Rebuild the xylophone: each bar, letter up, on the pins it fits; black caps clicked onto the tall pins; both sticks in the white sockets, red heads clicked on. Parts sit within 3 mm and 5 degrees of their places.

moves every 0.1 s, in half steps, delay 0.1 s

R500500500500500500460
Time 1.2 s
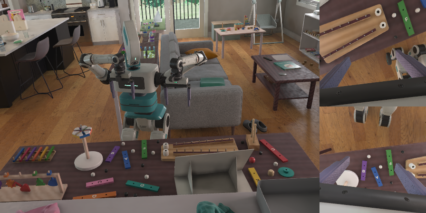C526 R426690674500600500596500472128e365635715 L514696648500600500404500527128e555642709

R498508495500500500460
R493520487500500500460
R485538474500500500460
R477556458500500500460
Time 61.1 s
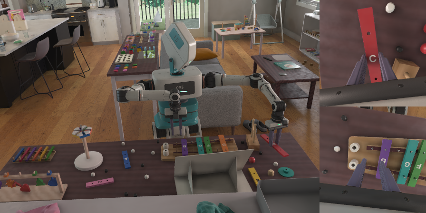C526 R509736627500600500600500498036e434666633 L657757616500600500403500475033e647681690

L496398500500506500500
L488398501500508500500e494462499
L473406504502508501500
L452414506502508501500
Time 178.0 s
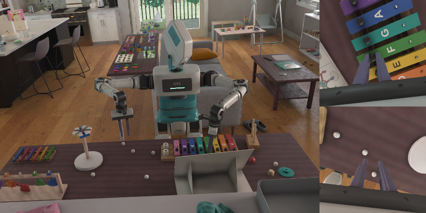C526 R428736633500600500402500482029e387673696 L557755609487599503526500597017e615679662

L499536502
L499538502
Le500508500
hold
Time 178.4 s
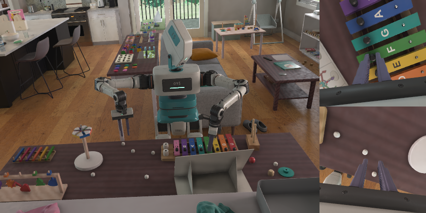C526 R428736633500600499402500482029e387672696 L557755609486599503526500597017e615679662

hold
L497516501
L497498501
L497494501
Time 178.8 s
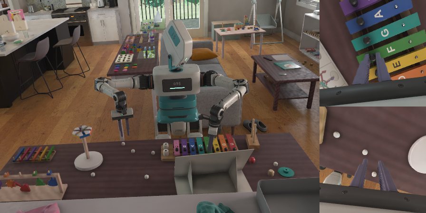C526 R428736633500600500402500482029e387673696 L557755609487599504526500597017e615678662

hold
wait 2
L497494501500500500512
hold
hold
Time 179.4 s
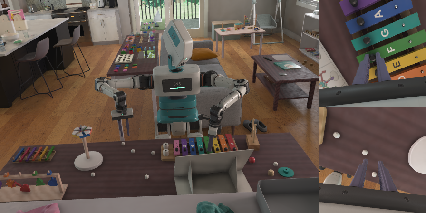C526 R428736633500600500402500482029e387673696 L557755609487599504526500597017e615678662

hold
hold
hold
L502498501
L500486500
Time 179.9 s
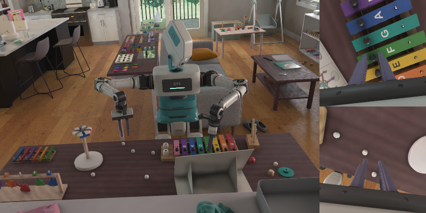C526 R428736633500600500402500482029e387673696 L557754609487599504526500597029e615678662

L503468499
L511446501
L522428505500500500505e515468515
L545428513e531464528
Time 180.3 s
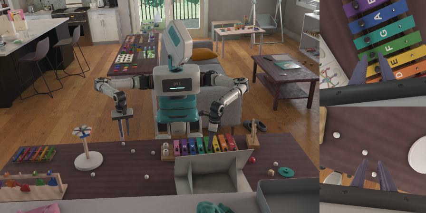C526 R428736633500600500402500482029e387673696 L558747609487599504526500597029e616675663

L567436518e545474538
L582448521e552486544
L587456524e551490545
L589462525e549492549
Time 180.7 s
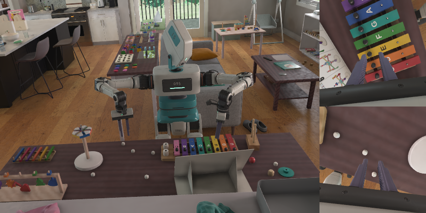C526 R428736633500600500402500482029e387673696 L571733612487599503526500597034e625669671

L590466523
L591468524
L591468524
L591470524
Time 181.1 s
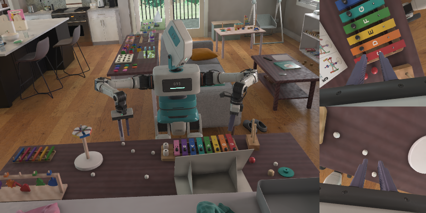C526 R428736633500600500402500482029e387673696 L591724618486599503526500597034e635669681

L594470523
L594474523e526502541
L591480524e521500536
L588496522e519504533
